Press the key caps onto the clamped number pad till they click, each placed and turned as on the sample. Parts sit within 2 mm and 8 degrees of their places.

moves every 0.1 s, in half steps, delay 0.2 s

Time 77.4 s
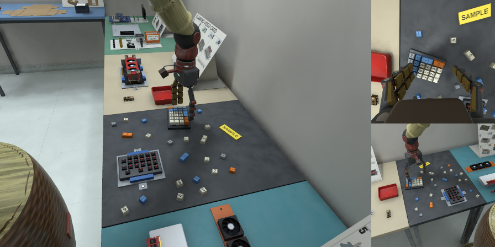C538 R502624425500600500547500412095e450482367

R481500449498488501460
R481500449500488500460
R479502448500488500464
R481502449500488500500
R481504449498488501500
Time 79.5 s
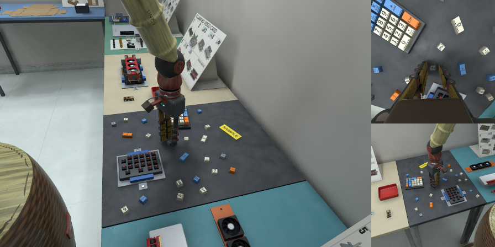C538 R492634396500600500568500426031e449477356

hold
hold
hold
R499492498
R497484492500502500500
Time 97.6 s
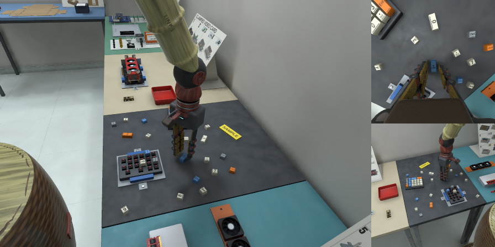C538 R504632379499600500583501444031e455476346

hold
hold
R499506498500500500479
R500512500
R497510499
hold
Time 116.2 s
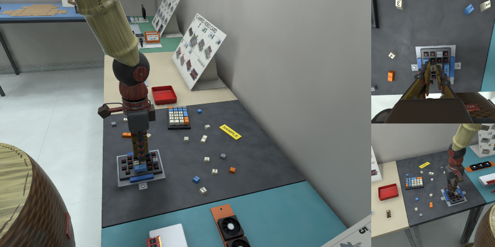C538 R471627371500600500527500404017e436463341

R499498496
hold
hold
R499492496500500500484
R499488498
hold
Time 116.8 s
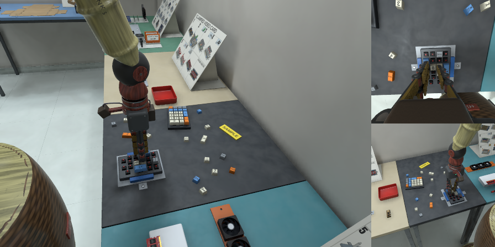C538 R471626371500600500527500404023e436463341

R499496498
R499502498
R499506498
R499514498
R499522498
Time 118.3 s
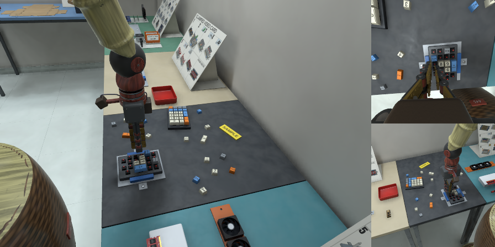C538 R466624380500600499520499402016e432462345

R453520581503520501500
R454524576503518501500
R458524571503518501500
R468522550503512501500
R482518529503508501500
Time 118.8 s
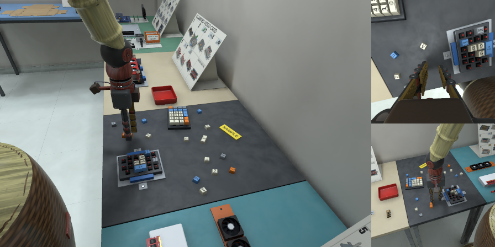C538 R454629400501600499504499400031e427468358

R492510509
hold
R499496498
hold
hold
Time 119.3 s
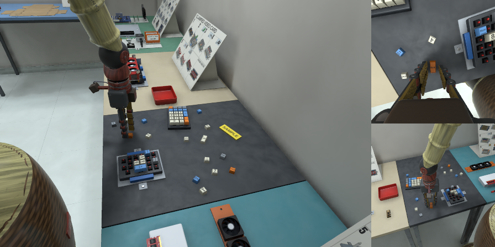C538 R452632404500600500500500400031e427470362

R500506500500500500479
R500512500
R499510498
hold
hold
hold
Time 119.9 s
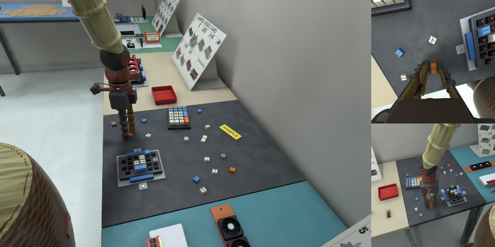C538 R452634405500600500500500400031e428472363

hold
R499496498
R499492498
R501482491
R506466466500494500495
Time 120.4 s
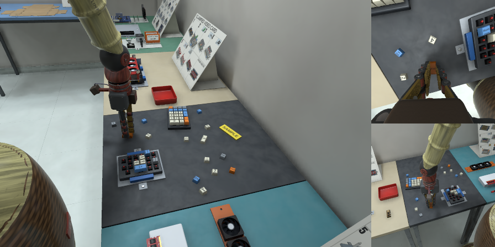C538 R452634404500600500500500400014e428471363

R513454437500488500500
R518452408500484500500
R522460387500482500500
R524472381498480501500
R526482380497480499500
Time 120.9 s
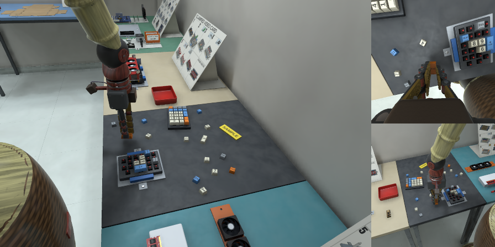C538 R455626391500600501509501400014e427462348

R525490384497480499500
R523496391497482499500
R516504421497486499500
R508508453
R504506480
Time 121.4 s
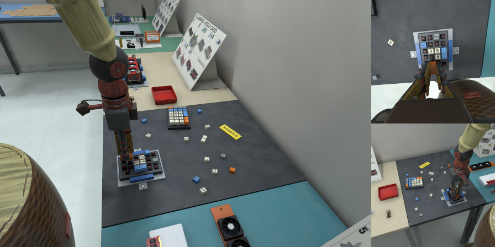C538 R461623363499600501525501403014e429458334

R502502493497498499500
hold
hold
hold
R499506498
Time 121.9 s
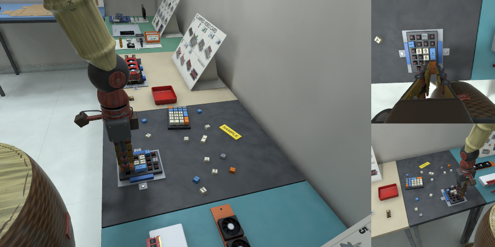C538 R462624359500600499528499404014e430458334

R499514498
R499512498
hold
hold
hold
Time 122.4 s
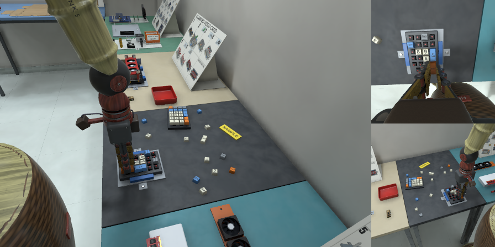C538 R462627359500600500528500404014e432460335

hold
R499498496500502500510
R499498496500502500509
hold
hold
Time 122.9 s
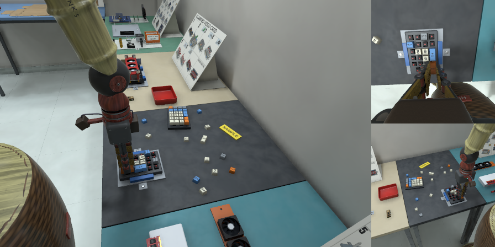C538 R462627359500600500527500404015e432460335

hold
hold
hold
hold
R499494498500500500484
R499488498
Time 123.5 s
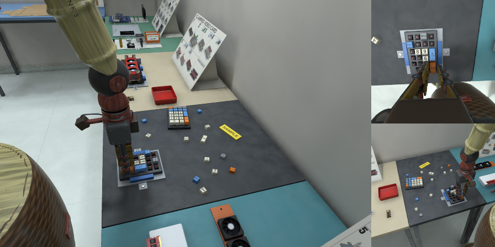C538 R462627359500600500527500404023e432460335

hold
R497494499
R499502498
R499506498
R499516498
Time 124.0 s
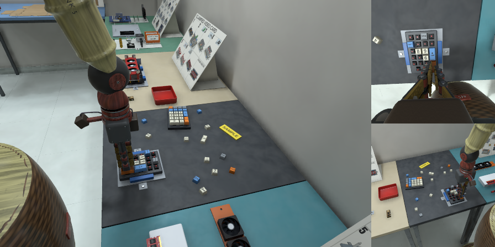C538 R462626359500600499527499404004e431459334

R499522498
R499520498
hold
hold
R501500496500500500525
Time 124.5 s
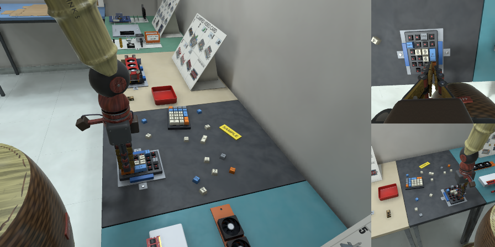C538 R462627359500600500527499404003e433461336

R505484496502496499500
R526476496502490499500
R549472494500480500500
R578482493500470500500
R599492495500462500500
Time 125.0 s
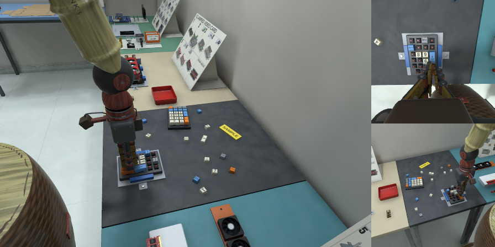C538 R467624359500600500534500406007e433459333

R612504495500458500500
R614510496499456498500
R611516493499456498500
R608520494499458498500
R599520495499462496500
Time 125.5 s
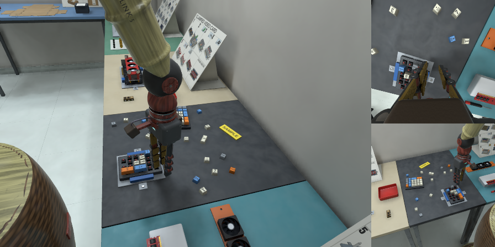C538 R495626358499600500565501424031e448466333

R585522495499466496500
R556518496499476498500
R530514496501488497500
R510506499501496497500
hold
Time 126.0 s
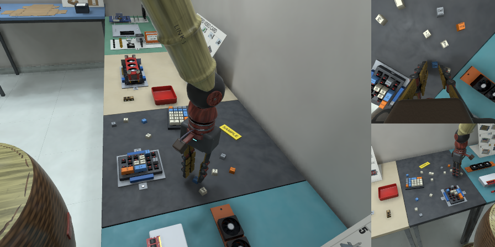C538 R513632357499600500582501442031e460474334

R497498499
hold
hold
R501506497500500500479
R501512497
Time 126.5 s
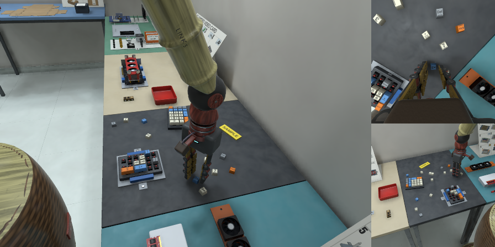C538 R513632357500600500582500443031e461475334

hold
R499500498
R499496498
hold
hold
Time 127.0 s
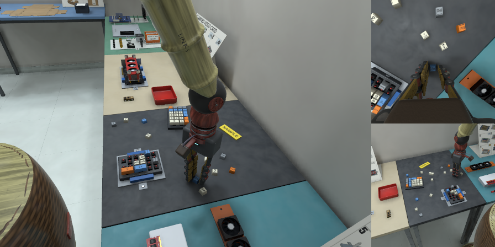C538 R514634357500600500582500443019e462476334

R499496498
R497490499500498500500
R492484501500494500495
R472470505499482498500
R449460511500466500500
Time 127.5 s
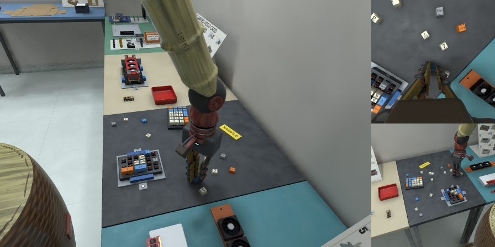C538 R513633358500600500583500444014e461475334

R422454519500450500500
R405458525501436502500
R397468527500430500500
R397478527501430502500
R405490525499436503500
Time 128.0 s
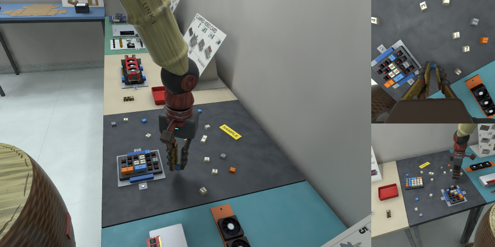C538 R494624363501600500599499486014e446465335

R421498522499444503500
R446506514501462502500
R470508506501480502500
R489506499501492502500
hold
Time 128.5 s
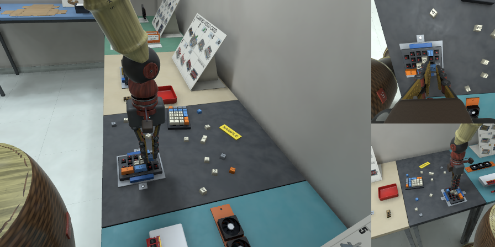C538 R477624368501600499596499526014e437462338

hold
hold
R497506497
R497514497
R499512496
R499502498502502499500
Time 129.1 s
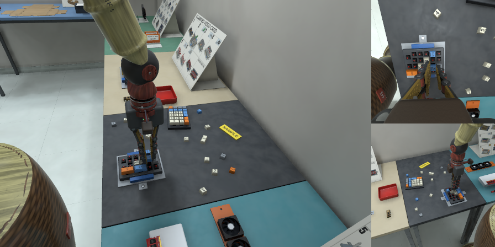C538 R477625368500600499596500528014e439463339

R499496498
hold
hold
R501498497500498500510
R501498497500498500509
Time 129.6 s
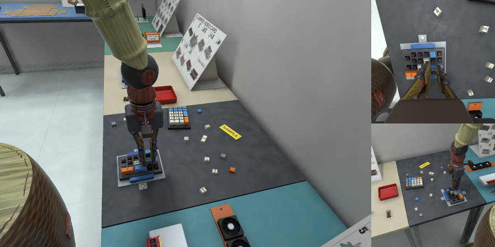C538 R477627368500600500596500527014e439464339

hold
hold
hold
R497498497
hold
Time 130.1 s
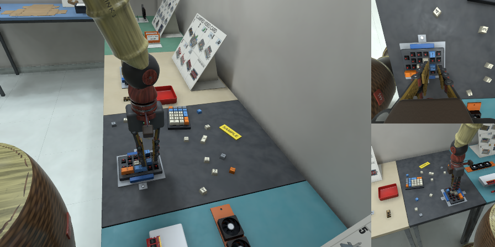C538 R477627368500600500596500528023e439464339

hold
hold
R499492498500500500484
R499488498
R499490498
hold
